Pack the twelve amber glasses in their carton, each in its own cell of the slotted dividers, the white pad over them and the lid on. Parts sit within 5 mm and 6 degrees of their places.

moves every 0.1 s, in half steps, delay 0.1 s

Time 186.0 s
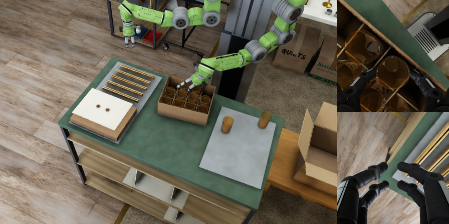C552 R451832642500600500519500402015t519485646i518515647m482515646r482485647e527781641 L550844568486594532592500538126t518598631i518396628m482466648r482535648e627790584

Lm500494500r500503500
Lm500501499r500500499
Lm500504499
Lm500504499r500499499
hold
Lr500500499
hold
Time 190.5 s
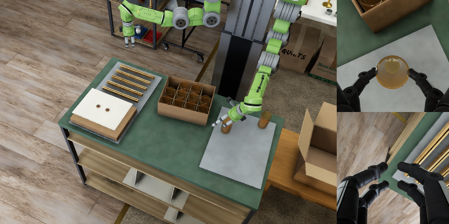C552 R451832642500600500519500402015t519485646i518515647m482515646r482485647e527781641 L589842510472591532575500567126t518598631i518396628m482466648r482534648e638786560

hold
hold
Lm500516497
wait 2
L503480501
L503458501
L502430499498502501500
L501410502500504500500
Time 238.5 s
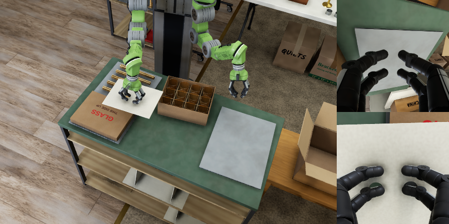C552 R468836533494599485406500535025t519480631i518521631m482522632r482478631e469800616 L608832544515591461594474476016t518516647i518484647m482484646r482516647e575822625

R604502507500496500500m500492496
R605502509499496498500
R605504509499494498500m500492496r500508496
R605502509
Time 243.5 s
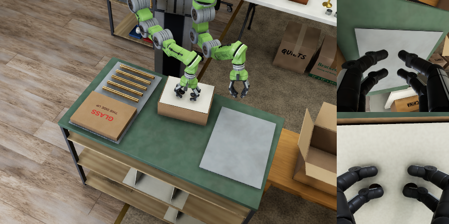C552 R537844547496599486404500527043t519471631i518530631m482523627r482477627e502802620 L608832544515591461594474476016t518516647i518484647m482484646r482516647e575822625

Rr500495503
hold
Rm500502501
hold
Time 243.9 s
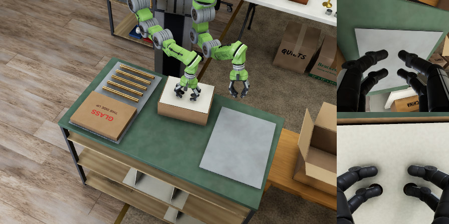C552 R537844547496599486404500527043t519471631i518530631m482530631r482471631e502802620 L608832544515591461594474476016t518516647i518484647m482484646r482516647e575822625

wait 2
R498474501
R498450501
R498440504
R499446506
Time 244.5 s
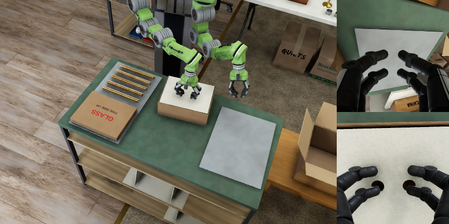C552 R537837547496599486404500527043t519471631i518530631m482530631r482471631e502796620 L608832544515591461594474476016t518516647i518484647m482484646r482516647e575822625

R498464504
hold
hold
hold
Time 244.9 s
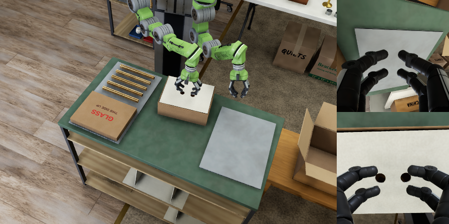C552 R536831547496599486404500527043t519471631i518530631m482530631r482471631e502793620 L608832544515591461594474476016t518516647i518484647m482484646r482516647e575822625

R499520503
R499542506
R499548506
R499540503497502499500
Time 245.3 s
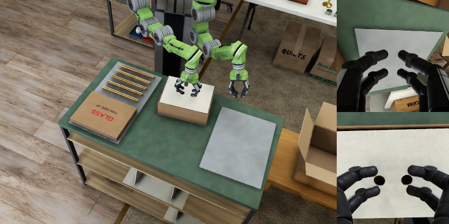C552 R537836547496599486404500527043t519471631i518530631m482530631r482471631e502796620 L608832544515591461594474476016t518516647i518484647m482484646r482516647e575822625

R498530504
R498518504
R498508504
hold
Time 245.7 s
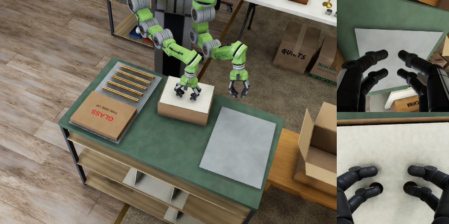C552 R537843547496599485404500528043t519471631i518530631m482530631r482471631e502802621 L608832544515591461594474476016t518516647i518484647m482484646r482516647e575822625

hold
R498498501
hold
hold
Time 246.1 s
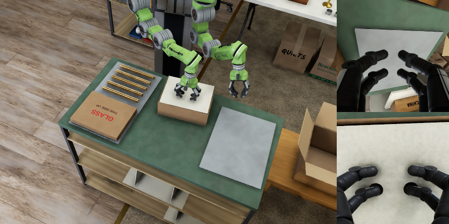C552 R537843547496599485404500528043t519471631i518530631m482530631r482471631e502802621 L608832544515591461594474476016t518516647i518484647m482484646r482516647e575822625

Rt500504500i500497500m500497500r500503500
Rt500506500i500495500m500495500r500505500
Ri500495500m500495500r500505500
Ri500495500m500495500r500505500
Rt500502500i500495500m500495500r500505500
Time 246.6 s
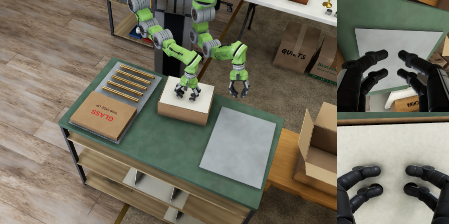C552 R537843547496599485404500528033t519476631i518525631m482525631r482475631e502802621 L608832544515591461594474476016t518516647i518484647m482484646r482516647e575822625

Ri500496500m500496500
Rt500502500m500500499r500501500
Rt500499499i500498499m500497499r500503499
Rt500501498i500495498m500494497r500506497
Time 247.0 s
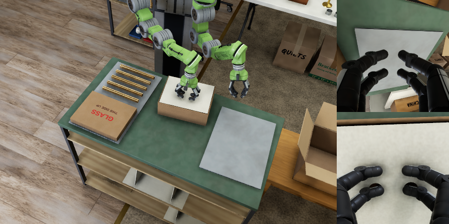C552 R537843547496599485404500528027t519478631i518521630m482523630r482477631e502802621 L608832544515591461594474476016t518516647i518484647m482484646r482516647e575822625

Rt500502499i500494498m500492498r500508497
Rm500493498
Rr500507498
Rt500501499m500492497r500508497
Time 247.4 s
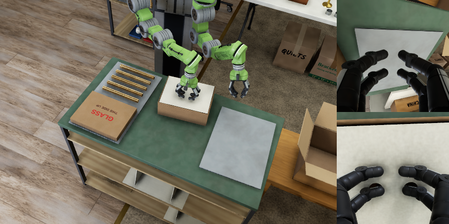C552 R537843547496599485404500528020t519480630i518515629m482523630r482478631e502802621 L608832544515591461594474476016t518516647i518484647m482484646r482516647e575822625

Rt500500501i500505502m500498500r500502500
Rm500497500
hold
hold
R498496504m500496500r500503500
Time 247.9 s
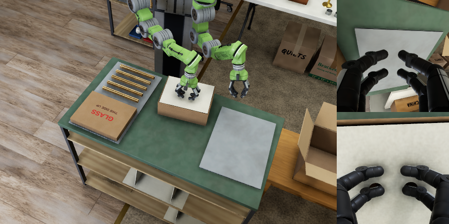C552 R537843547496599485404500528024t519480631i518520631m482522631r482478631e502802621 L608832544515591461594474476016t518516647i518484647m482484646r482516647e575822625

R498492504
R498488501
R498486501496500501500m500496499r500504499
Rr500504498
